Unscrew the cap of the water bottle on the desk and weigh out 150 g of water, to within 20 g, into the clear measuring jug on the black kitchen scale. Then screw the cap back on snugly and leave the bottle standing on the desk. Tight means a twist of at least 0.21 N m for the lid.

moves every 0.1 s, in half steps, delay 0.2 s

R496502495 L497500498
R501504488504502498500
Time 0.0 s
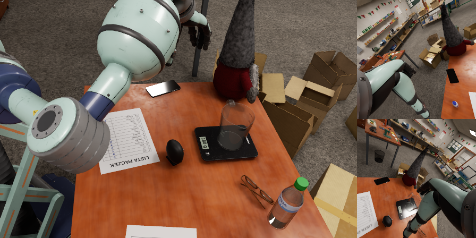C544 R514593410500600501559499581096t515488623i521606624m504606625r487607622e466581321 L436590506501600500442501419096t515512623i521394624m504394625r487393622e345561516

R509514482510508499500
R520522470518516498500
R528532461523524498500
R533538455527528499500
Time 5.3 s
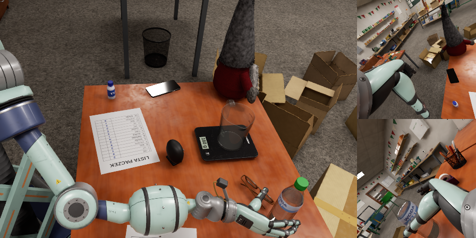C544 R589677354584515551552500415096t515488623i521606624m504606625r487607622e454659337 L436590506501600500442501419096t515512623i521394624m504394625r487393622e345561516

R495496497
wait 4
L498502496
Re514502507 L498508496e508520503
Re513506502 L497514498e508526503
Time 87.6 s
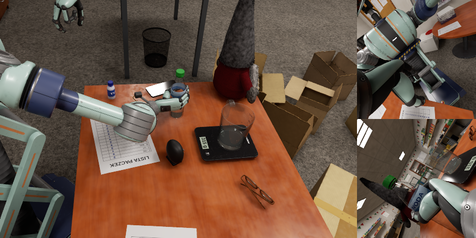C544 R522679486540484590591495459018t513529622i521567624m505556623r488561621e482640390 L422621485500600500570500571050t515486624i524421626m506420625r490459566e363581514

hold
R497496498
hold
hold
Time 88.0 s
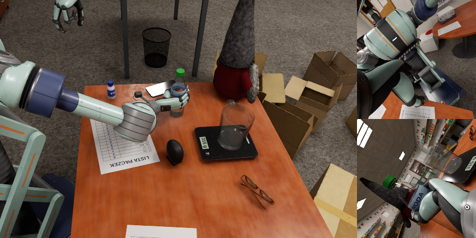C544 R522679486540484590591495459018t513529622i521567624m505556623r488561621e483640390 L422621485500600500570500571050t515486624i524421626m506420625r490459566e363581514

R497494498
Rt503517496i500489498m500498499
Rt501506499i500496500m500499500r500499500
Rt500500499i500501500m500501500r500501500
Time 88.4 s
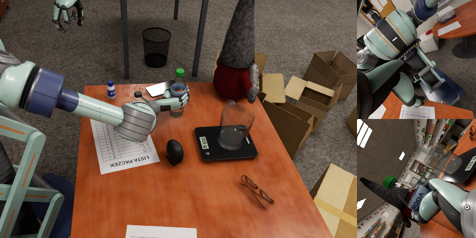C544 R522679486540485590591495459018t513529622i521567624m505556623r488561621e483640390 L422621485500600500570500571050t515486624i524421626m506420625r490459566e363581514

Rt500501500
Rt500502500m500501500r500501500
Rt500502500i500500499m500501500r500501500
Rt501501499i500502500m500503500r500503500
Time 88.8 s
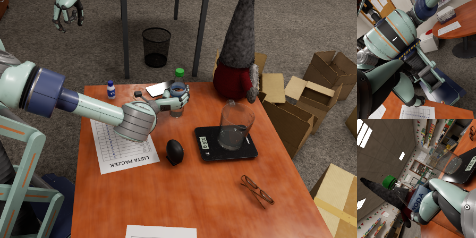C544 R522679486540485590591495459024t512524623i521569624m505557623r487562621e483640390 L422621485500600500570500571050t515486624i524421626m506420625r490459566e363581514

Rt502496500i500507500m500510500r500506500
Rt503490501i500513501m500519501r501513500
Rt503484502i500517501m500519502r500518500
Rt501485501i500515500m500517501r500517500
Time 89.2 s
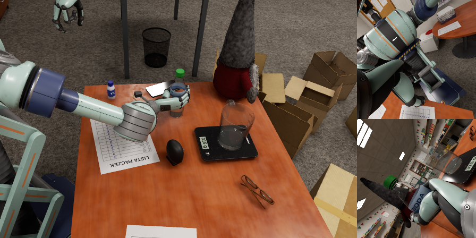C544 R522679486540484590591495459030t513522622i521572624m504561623r487566621e483640390 L422621485500600500570500571050t515486624i524421626m506420625r490459566e363581514

Rt500488501i500510500m500514501r500514500
Rt500490500i500508500m500513500r500511500
Rt500490500i500508500m500512500r500510500
Rt500490500i500506501m500511500r500510500
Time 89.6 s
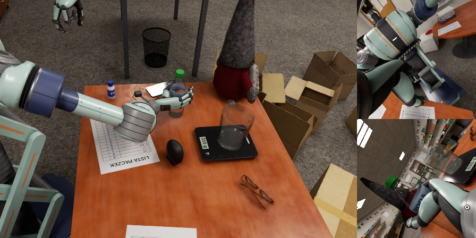C544 R522679486540485590591495459068t515505624i521591625m504585625r488587622e483640390 L422621485500600500570500571050t515486624i524421626m506420625r490459566e363581514

Rt500490499i500509499m500511500r500509500
Rt500493499m500510500r500507500
Rr500507500
hold
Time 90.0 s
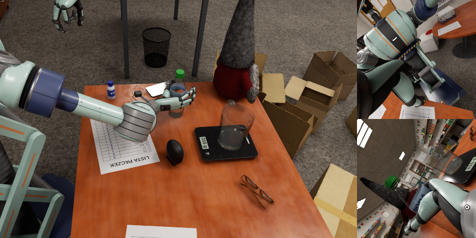C544 R522679486540485590591495459096t515490624i521603625m504602625r488601622e483640390 L422621485500600500570500571050t515486624i524421626m506420625r490459566e363581514

Ri500501500
hold
hold
hold
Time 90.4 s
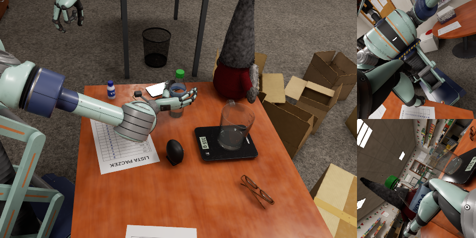C544 R522679486540485590591495459096t515488623i521606624m504606625r487607622e483640390 L422621485500600500570500571050t515486624i524421626m506420625r490459566e363581514

hold
R498498496
R496498492
R493496486
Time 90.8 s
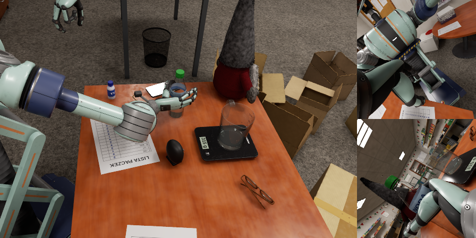C544 R522679486540485590591495459096t515488623i521606624m504606625r487607622e483640390 L422621485500600500570500571050t515486624i524421626m506420625r490459566e363581514

R489496476e499498504
R485496468
R479496455
R472496441
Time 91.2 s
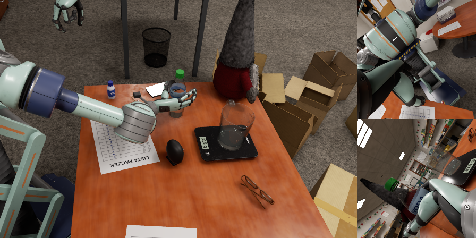C544 R520678483540485590591495459096t515488623i521606624m504606625r487607622e484639387 L422621485500600500570500571050t515486624i524421626m506420625r490459566e363581514

R465486426
R462478420e508482452
R468470426e509476458
R472464441
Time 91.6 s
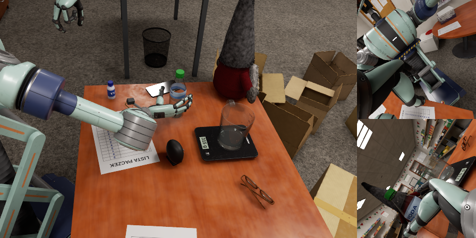C544 R514677470540485590591495459096t515488623i521606624m504606625r487607622e485636375 L422621485500600500570500571050t515486624i524421626m506420625r490459566e363581514

R480468458
R485476468500500500500
R492486483
hold
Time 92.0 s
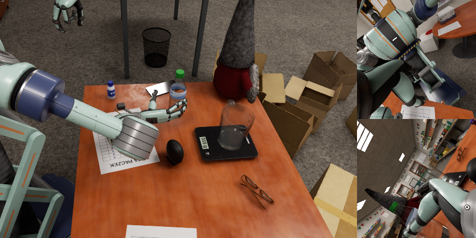C544 R510671460540485591591495459096t515488623i521606624m504606625r487607622e486632368 L422621485500600500570500571050t515486624i524421626m506420625r490459566e363581514

hold
hold
hold
hold
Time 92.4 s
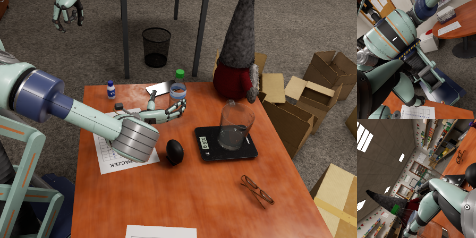C544 R509670458540485590591495459096t515488623i521606624m504606625r487607622e486630365 L422621485500600500570500571050t515486624i524421626m506420625r490459566e363581514

R498500499
hold
hold
hold
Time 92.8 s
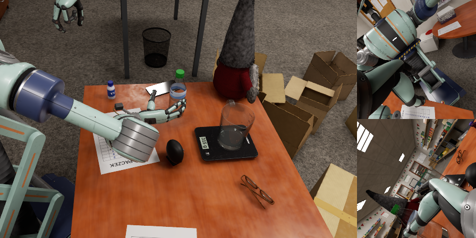C544 R509670458540485590591495459096t515488623i521606624m504606625r487607622e486631366 L422621485500600500570500571050t515486624i524421626m506420625r490459566e363581514

hold
hold
hold
hold
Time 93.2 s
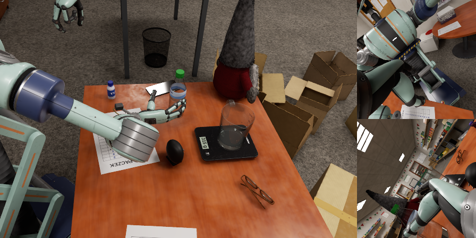C544 R509670458540485590591495459096t515488623i521606624m504606625r487607622e486631366 L422621485500600500570500571050t515486624i524421626m506420625r490459566e363581514

hold
hold
hold
hold
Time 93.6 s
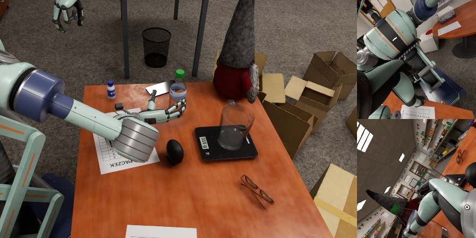C544 R509670458540485590591495459096t515488623i521606624m504606625r487607622e486631366 L422621485500600500570500571050t515486624i524421626m506420625r490459566e363581514

hold
hold
hold
hold
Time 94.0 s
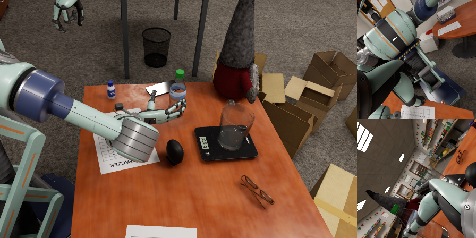C544 R509670458540485590591495459096t515488623i521606624m504606625r487607622e486631366 L422621485500600500570500571050t515486624i524421626m506420625r490459566e363581514

hold
hold
hold
hold
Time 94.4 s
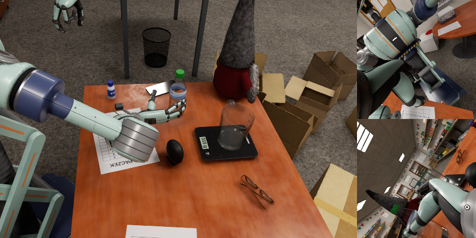C544 R509670458540485590591495459096t515488623i521606624m504606625r487607622e486631366 L422621485500600500570500571050t515486624i524421626m506420625r490459566e363581514

done
